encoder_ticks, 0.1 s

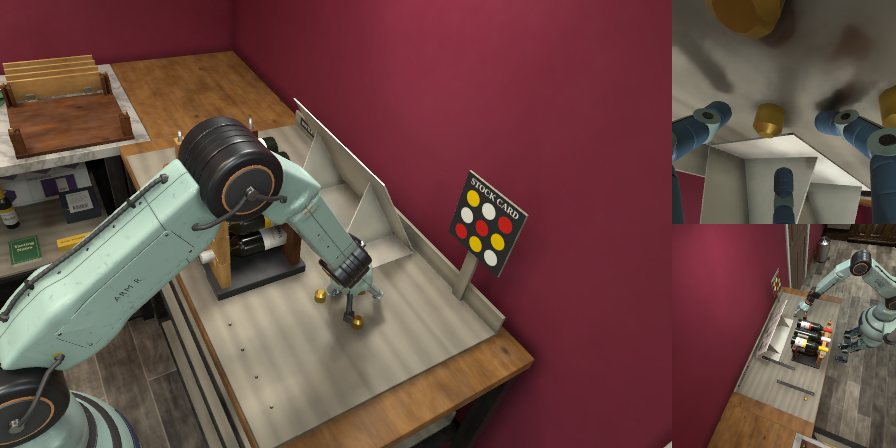R joints -5 43 99 -95 -20 -11, 621 148 47, 45 39 -81, -49 86 15, 71, tips 0 -56 147, 33 18 147, -32 18 147. Torso joints 311. Base. Camera 127 -448 868, 44 62 -65, 86 -49 11
1986,2540,3176,967,1821,1924,71,0,-56,147,33,18,147,-32,18,147,311,0,0,2048

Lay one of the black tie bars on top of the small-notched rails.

1996,2488,3216,949,1812,1936,74,0,-49,147,38,21,147,-37,21,147,311,0,0,2048
